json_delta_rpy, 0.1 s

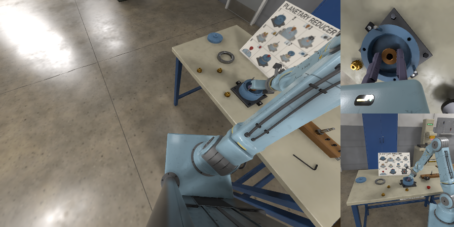R 439 -277 919, 51 1 -86, 0 -100 -1, 35. Camera 2 188 1428, 43 3 -90, 6 -100 0

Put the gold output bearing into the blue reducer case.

{"arm": {"position": {"x": -0.1, "y": 0.0, "z": -0.4}, "grip": 0.00}}
